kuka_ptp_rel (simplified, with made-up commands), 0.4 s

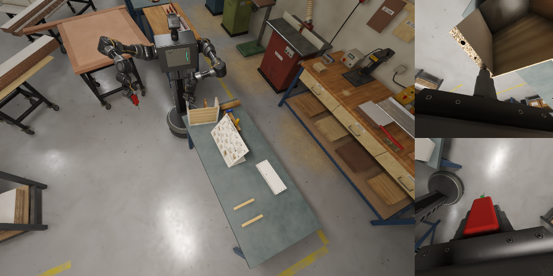R joints 144 41 -141 95 -77 36 -96, 505 -425 508, 0 0 -100, 72 -69 0, 42. L joints 97 9 -103 108 -64 -13 139, 494 -7 288, 23 -25 -94, 75 66 1, 0. Torso joints 871. Base. Camera 1526 -146 1575, -45 15 -88, 26 96 4

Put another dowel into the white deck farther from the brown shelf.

R: PTP_REL {A1 -0.34, A2 -0.20, A3 -0.14, A4 -0.61, A5 0.10, A6 0.12, A7 -0.38}
R: GRIP(32.3)
L: PTP_REL {A1 -1.28, A2 -0.25, A3 -0.60, A4 -1.23, A5 0.67, A6 -0.82, A7 -1.24}
L: GRIP(0.1)
